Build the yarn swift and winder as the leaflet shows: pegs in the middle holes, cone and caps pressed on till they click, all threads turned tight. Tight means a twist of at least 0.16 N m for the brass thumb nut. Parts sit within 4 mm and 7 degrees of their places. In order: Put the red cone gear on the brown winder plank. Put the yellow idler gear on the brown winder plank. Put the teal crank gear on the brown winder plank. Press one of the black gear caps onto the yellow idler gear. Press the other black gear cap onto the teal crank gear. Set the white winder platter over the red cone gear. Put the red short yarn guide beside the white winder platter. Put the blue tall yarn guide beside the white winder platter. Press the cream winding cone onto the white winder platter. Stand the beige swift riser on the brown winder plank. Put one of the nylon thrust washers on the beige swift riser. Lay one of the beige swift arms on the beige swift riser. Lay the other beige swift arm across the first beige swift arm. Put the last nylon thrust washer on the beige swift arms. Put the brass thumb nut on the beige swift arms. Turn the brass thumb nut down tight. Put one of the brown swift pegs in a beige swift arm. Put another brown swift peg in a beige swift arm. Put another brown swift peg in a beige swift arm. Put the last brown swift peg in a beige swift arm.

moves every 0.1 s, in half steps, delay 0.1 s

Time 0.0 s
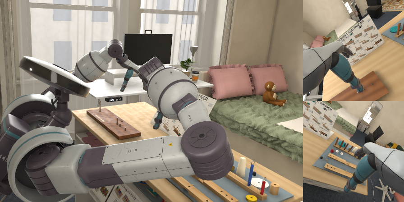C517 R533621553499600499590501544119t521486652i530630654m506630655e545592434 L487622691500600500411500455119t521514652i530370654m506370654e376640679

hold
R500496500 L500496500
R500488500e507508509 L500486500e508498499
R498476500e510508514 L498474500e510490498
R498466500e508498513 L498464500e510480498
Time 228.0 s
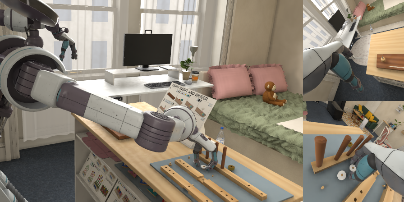C517 R578687595499600501592501460029t521531654i534581655m509579655e514607499 L377597755500600500463500407119t521514652i530370654m506370654e257540695

Rt501510499i500499500
Rt501511499
hold
Rt501512498
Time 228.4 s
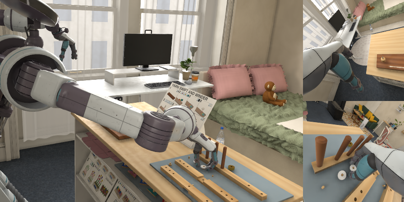C517 R577687595499600501592502460027t520532655i534579655m509581655e514607499 L377597755500600500463500407119t521514652i530370654m506370654e257540695

Rt501513498
hold
hold
R503510496t501507498i499497499m500498499
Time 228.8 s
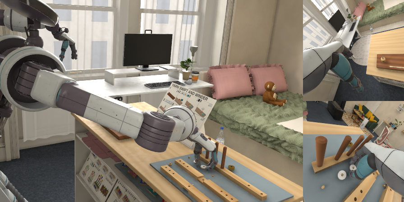C517 R577687595499600501592502460024t520536655i534580655m509581655e514607499 L377597755500600500463500407119t521514652i530370654m506370654e257540695

Rt501510498i499495499m500497499
hold
hold
hold
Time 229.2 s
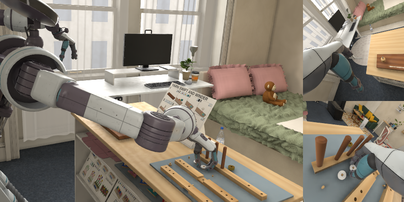C517 R577687595499600501592502460023t520536655i534579655m509580655e514607499 L377597755500600500463500407119t521514652i530370654m506370654e257540695

R503506496
R502498498
R500478502
R493456509498498498500e504478499
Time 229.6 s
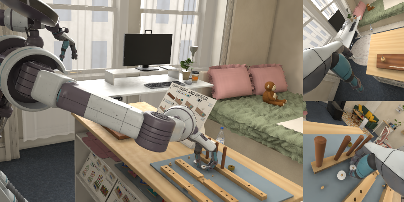C517 R578687594499600500592501460021t521538655i534579655m509580655e514607499 L378598755500600500463500407119t521514652i530370654m506370654e257541695

R480436521500492500500e506470499
R466430535500488500500e507472505
R453428553500482500500
R443434566498478500500
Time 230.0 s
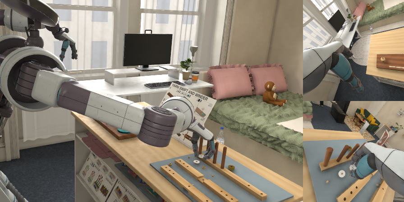C517 R574675599500600500593501465021t521538655i534579655m509581655e515603499 L378597755500600500463500407119t521514652i530370654m506370654e257541695

R436450575498476502500
R431466580500474502500e514490539
R428478584500474502500e514492543
R426484586500472502500e513498549
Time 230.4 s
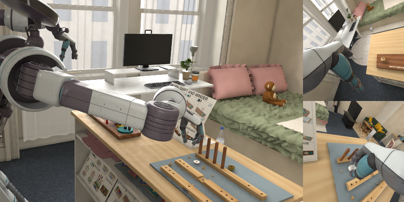C517 R559663616500600500599500484021t521538655i534579655m509581655e517600505 L378598755500600500463500407119t521514652i530370654m506370654e257541695

R424486587500472502500e512502552
R424490587500472500500e511504556
R424490587500472500500e509502558
R424488587502472502500e509502562
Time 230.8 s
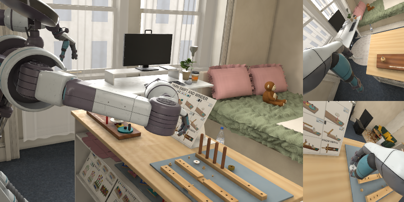C517 R543660634500600499600500504021t521538655i534579655m509581655e520600516 L378597755500600500463500407119t521514652i530370654m506370654e257541695

R424488587502472502500e506502564
R424490585500470500500e506502568
R426484588500470500500e503498569
R424488587500472502500e503500573
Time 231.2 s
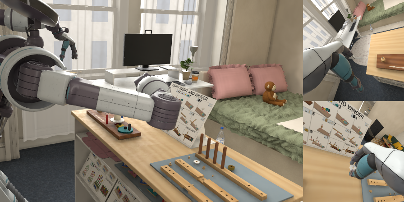C517 R526658652500600499597500525021t521538655i534579655m509581655e521600530 L378597755500600500463500407119t521514652i530370654m506370654e257540695

R424486587502472500500e498498575
R424490587502472500500e496500574
R424486587502472500500e494498576
R424488585500472502500e492498578
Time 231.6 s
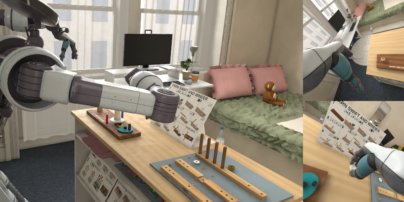C517 R510655671500600499590501544021t521538655i534579655m509581655e521600546 L378597755500600500463500407119t521514652i530370654m506370654e257540696

R424486585500472500500e488496579
R424486587502472500500e486496579
R424488587502472500500e482496578
R424490587502470502500e480496578
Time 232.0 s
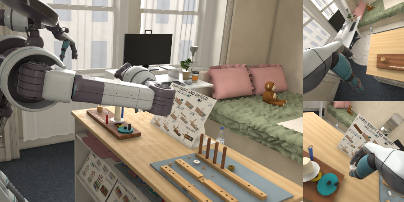C517 R494652689500600499579501562021t521538655i534579655m509581655e518599564 L378598755500600500463500407119t521514652i530370654m506370654e257540695

R426486588502470500500e475494579
R424490585500472500500e472496579
R424488587502472500500t500508498e470494576
R424492587502472500500e466496578
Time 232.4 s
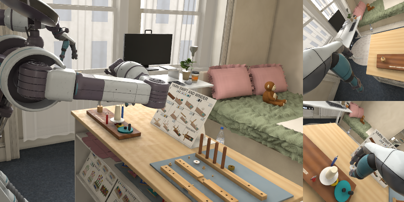C517 R478649707500600498564501577021t521538655i534579655m509581655e513597581 L378597755500600500463500407119t521514652i530370654m506370654e257540695

R424500585502472500500e462502577
R424504585502472500500e458504574
R424516585502472502500e454510574
R426522586502472502500e450514571
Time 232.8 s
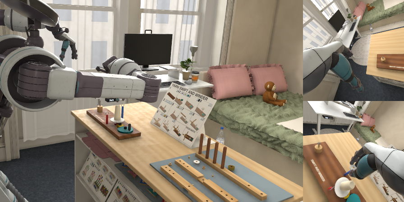C517 R461650725500600498547502588021t520538654i534579655m509581655e505596598 L378597755500600500463500407119t521514652i530370654m506370654e257540696

R426524586502472500500e446514571
R426524586502472500500e443514570
R426526584502472500500e439516567
R431526580502474500500e438514563
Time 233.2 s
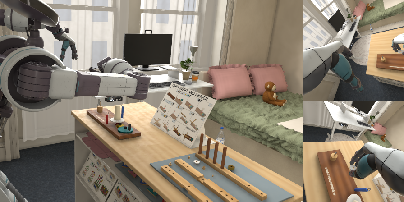C517 R445655743499600498527502596021t520538654i534579655m509581655e493599614 L378598755500600500463500407119t521514652i530370654m506370654e257541696

R438524571504478501500e441512556
R446522560504480501500
R458516548502484500500
R468514536502488500500
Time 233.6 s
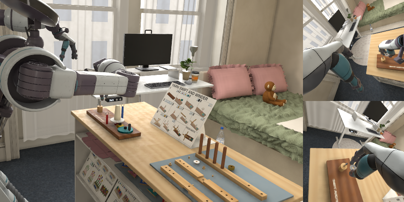C517 R432659758500600498511502599021t520538654i534579655m509581655e479601626 L378597755500600500463500407119t521514652i530370654m506370654e257541695

R482516524502492500500
R490520513
R497518506
R500516502
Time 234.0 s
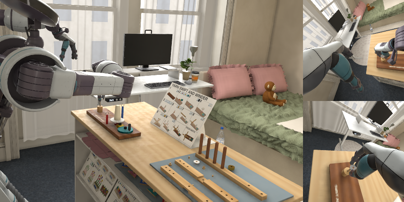C517 R428663762499600499506501600021t520538654i534579655m509581655e473603631 L378597755500600500463500407119t521514652i530370654m506370654e257541695

R502510500
hold
R500500500
hold
hold
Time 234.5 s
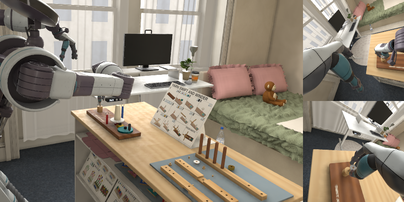C517 R428664762499600499507501600021t520538654i534579655m509581655e473605631 L378597755500600500463500407119t521514652i530370654m506370654e257541695

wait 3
R500496500
hold
R498496498
R496498497
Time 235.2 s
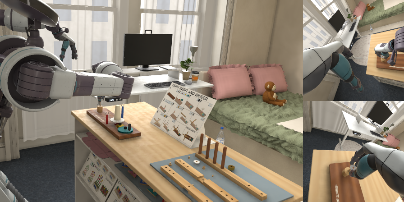C517 R428664762499600499507501600021t520538654i534579655m509581655e473604631 L378597755500600500463500407119t521514652i530370654m506370654e257541695

R494498497
hold
R498502498
hold
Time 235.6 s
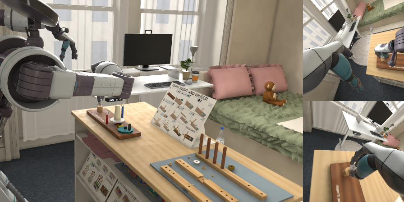C517 R427663762499600499507501600021t520538654i534579655m509581655e473604631 L378597755500600500463500407119t521514652i530370654m506370654e257541695

R500504500
R500504500
R500504500
R500504500
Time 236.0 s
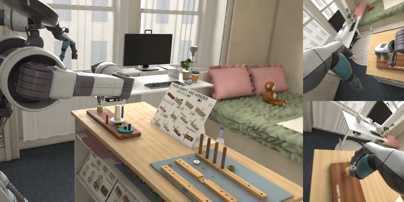C517 R427664761499600499507501600021t520538654i534579655m509581655e473605631 L378597755500600500463500407119t521514652i530370654m506370654e257541695

R500504500
R500506500
R500508500e500498500
R500510500
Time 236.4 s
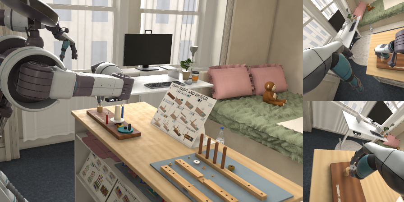C517 R427665762499600499507501600021t520538654i534579655m509581655e473605631 L378597755500600500463500407119t521514652i530370654m506370654e257541695

R500498500
hold
hold
hold
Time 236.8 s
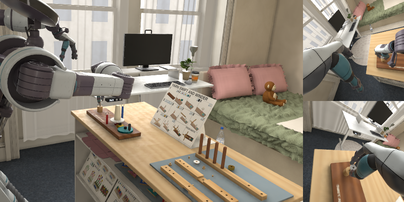C517 R427665761499600499507501600021t520538654i534579655m509581655e473604631 L378598755500600500463500407119t521514652i530370654m506370654e257541695

hold
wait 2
R500496500
R502496502
R504496503
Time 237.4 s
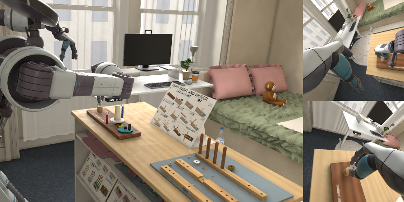C517 R427665761499600499507501600021t520538654i534579655m509581655e473604631 L378597755500600500463500407119t521514652i530370654m506370654e257541695

hold
R500500502
R500504500
R500504500
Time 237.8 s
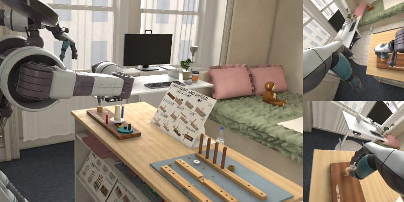C517 R427664762499600499507501600021t520538654i534579655m509581655e473604631 L378597755500600500463500407119t521514652i530370654m506370654e257541695

R500504500
hold
R500504500
R500504500
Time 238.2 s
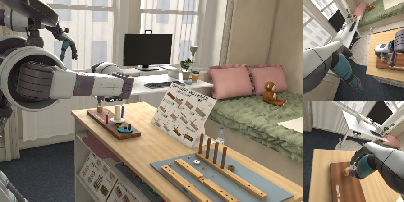C517 R427665762499600499507501600021t520538654i534579655m509581655e473605631 L378597755500600500463500407119t521514652i530370654m506370654e257541695

R500506500
R500508500
R500510500t502507498
hold
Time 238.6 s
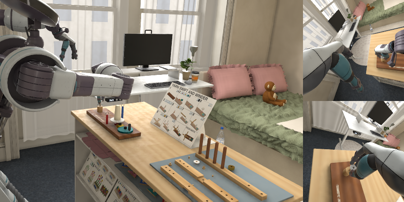C517 R428666762499600499507501600021t520538654i534579655m509581655e473605631 L378597755500600500463500407119t521514652i530370654m506370654e257541695

hold
hold
hold
R500502500
R500508500
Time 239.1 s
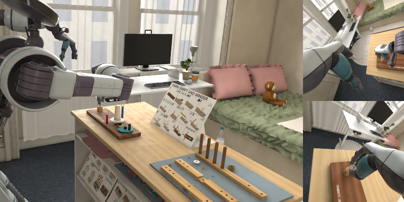C517 R428667762499600499507501600021t521538654i534579655m509581655e472606631 L378597755500600500463500407119t521514652i530370654m506370654e257541695

R500516500
R500522500
R500524500
R500518500
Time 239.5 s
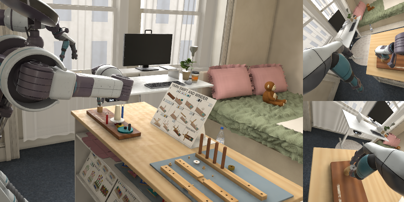C517 R428670762499600499507501600021t521538654i534579655m509581655e472608630 L378597755500600500463500407119t521514652i530370654m506370654e257541695

R500510500
hold
hold
hold
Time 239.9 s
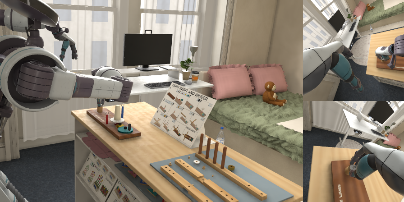C517 R428672762499600499507501600021t521538654i534579655m509581655e471609630 L378597755500600500463500407119t521514652i530370654m506370654e257541695

Rt500504499i500498499m500499499
Rt500499500i500499500m500499500
Ri500501500m500501500
hold
Rt500499500i500501500m500502500
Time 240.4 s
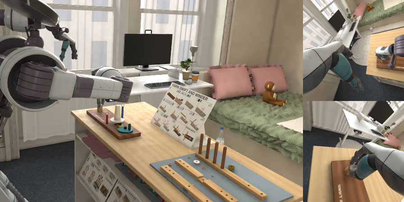C517 R428672762499600499507501600023t521537654i534580655m509581655e471609630 L378597755500600500463500407119t521514652i530370654m506370654e257541695

Ri500501500
Rt500495500i500505500m500504500
Rt500496500i500504500m500503500
Ri499502500m500501500
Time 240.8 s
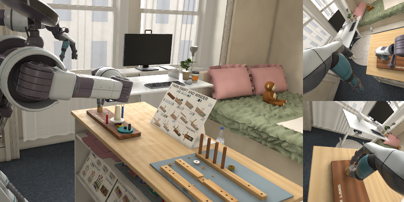C517 R427672762499600499507501600027t521535654i534582655m509584655e471609630 L378597755500600500463500407119t521514652i530370654m506370654e257541695

Rt501500499i499499499m500498499
Rt501501499i500498499m500497499
hold
Ri500499500
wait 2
R500492500t500496500i500504500m500504500
R500480500t500492500i500508500m500507500
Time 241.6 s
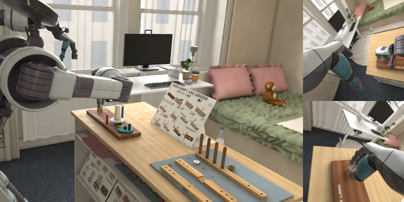C517 R428672762499600499507501600029t521533653i534582655m509583654e471609630 L378597755500600500463500407119t521514652i530370654m506370654e257541695

R500460498t500492500i500508500m500508500
R503446494
R513440482500502500500
R528446464500504500500e545470473
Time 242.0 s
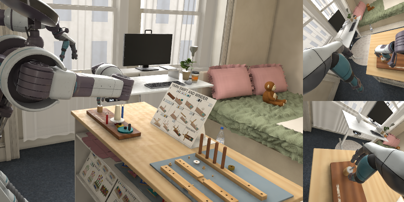C517 R428665762499600499507501600045t521526653i534590655m509591654e473606630 L378597755500600500463500407119t521514652i530370654m506370654e257541695

R544456440500508500500e564476451
R559464422500510502500e575482435
R567472411498512502500e577490425
R569474408498512500500e575490421
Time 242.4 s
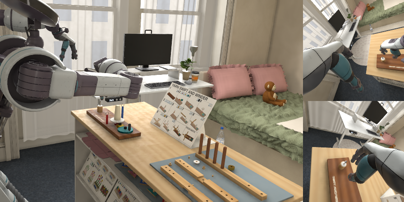C517 R436655750500600500512500599046t521525653i534591655m509592654e485601621 L378598755500600500463500407119t521514652i530370654m506370654e257541695

R567476407498512500500e570490418
R567476409498512502500e564488417
R567476407498512502500e560486414
R567482407498512502500e557490410
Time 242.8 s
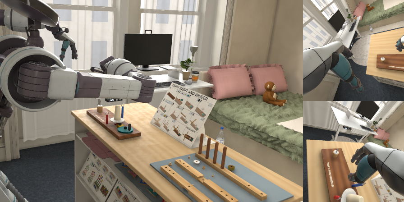C517 R450650731500600500521500598046t521525653i534591655m509592654e501599603 L378597755500600500463500407119t521514652i530370654m506370654e257540695

R569486406498512500500e550492411
R569494408498512500500e545496408
R567506405498514502500e539502405
R569512406498514502500e534504402
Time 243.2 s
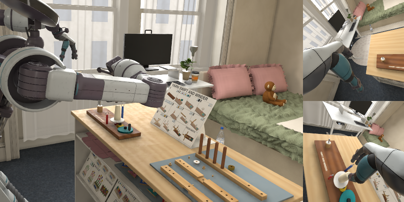C517 R465647712500600501529499596046t521525653i534591655m509592654e512598584 L378597755500600500463500407119t521514652i530370654m506370654e257541695

R569518406498512500500e530506399
R567520407498512500500e526508399
R567520407498512502500e520508398
R569518408498512502500e516504397
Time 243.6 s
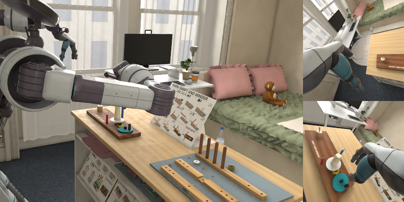C517 R479650692500600501538500593046t521525653i534591655m509592654e519599562 L378598755500600500463500407119t521514652i530370654m506370654e257541695

R569518406498512500500e510502396
R567522405498512500500e506504396
R567518407498514500500e502500397
R565520407498514500500e496502396
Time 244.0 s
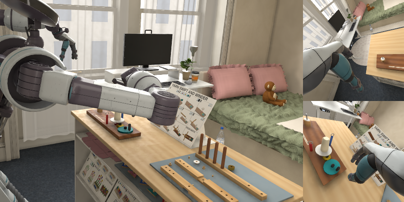C517 R494653672499600500546500589046t521525653i534591655m509592654e521600539 L378597755500600500463500407119t521514652i530370654m506370654e257541695

R567516407500512500500e492498397
R569518408500512500500e488496397
R567522407498512502500e483498400
R567518407498512500500e479494404
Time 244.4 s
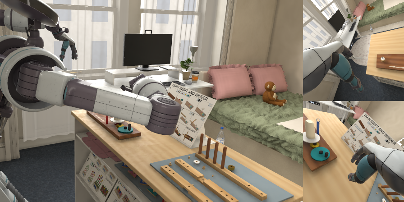C517 R508658653499600500554500584046t521525653i534591655m509592654e520601517 L378598755500600500463500407119t521514652i530370654m506370654e257541695

R567520407498512500500e476492405
R567520407500512500500e472492407
R567518407500514500500e469490412
R567518405500514500500e467490416
